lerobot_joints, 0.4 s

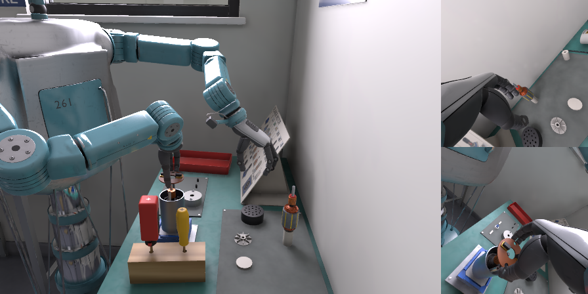R joints 61 12 -70 88 85 -73 -48, 371 62 214, 0 1 -100, -39 92 1, 65, tips 14 7 124, 24 87 125, 7 88 126. L joints 89 32 -103 90 48 -67 85, 575 170 236, 0 0 -100, -97 -23 0, 50, tips 15 -16 124, 24 -79 125, 6 -83 125. Torso joints 434. Base. Camera 832 -575 619, -40 83 -38, 90 44 1
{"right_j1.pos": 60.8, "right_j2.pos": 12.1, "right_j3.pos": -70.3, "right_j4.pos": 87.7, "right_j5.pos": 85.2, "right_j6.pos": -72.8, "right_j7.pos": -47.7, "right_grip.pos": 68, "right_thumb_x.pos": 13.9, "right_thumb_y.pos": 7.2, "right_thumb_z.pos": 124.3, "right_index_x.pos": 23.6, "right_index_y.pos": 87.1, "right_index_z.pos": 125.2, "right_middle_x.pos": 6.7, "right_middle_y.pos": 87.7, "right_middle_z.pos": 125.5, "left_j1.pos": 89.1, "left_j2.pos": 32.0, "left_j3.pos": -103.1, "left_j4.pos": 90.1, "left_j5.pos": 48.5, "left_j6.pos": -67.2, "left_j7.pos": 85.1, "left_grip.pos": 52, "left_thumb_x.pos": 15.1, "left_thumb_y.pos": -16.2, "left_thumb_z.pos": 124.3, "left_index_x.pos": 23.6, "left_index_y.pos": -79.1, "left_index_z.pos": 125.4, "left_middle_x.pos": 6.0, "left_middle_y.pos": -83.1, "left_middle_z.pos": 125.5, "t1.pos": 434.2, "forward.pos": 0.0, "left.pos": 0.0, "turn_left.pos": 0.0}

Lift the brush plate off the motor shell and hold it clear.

{"right_j1.pos": 63.1, "right_j2.pos": 17.2, "right_j3.pos": -66.6, "right_j4.pos": 89.0, "right_j5.pos": 89.7, "right_j6.pos": -77.2, "right_j7.pos": -50.5, "right_grip.pos": 52, "right_thumb_x.pos": 14.8, "right_thumb_y.pos": 18.2, "right_thumb_z.pos": 124.3, "right_index_x.pos": 23.8, "right_index_y.pos": 81.8, "right_index_z.pos": 125.6, "right_middle_x.pos": 6.7, "right_middle_y.pos": 83.4, "right_middle_z.pos": 125.0, "left_j1.pos": 89.1, "left_j2.pos": 32.0, "left_j3.pos": -103.1, "left_j4.pos": 90.2, "left_j5.pos": 48.5, "left_j6.pos": -67.2, "left_j7.pos": 85.1, "left_grip.pos": 38, "left_thumb_x.pos": 15.1, "left_thumb_y.pos": -20.6, "left_thumb_z.pos": 124.3, "left_index_x.pos": 23.6, "left_index_y.pos": -72.5, "left_index_z.pos": 125.5, "left_middle_x.pos": 6.0, "left_middle_y.pos": -73.3, "left_middle_z.pos": 125.5, "t1.pos": 434.2, "forward.pos": 0.0, "left.pos": -0.1, "turn_left.pos": 0.0}
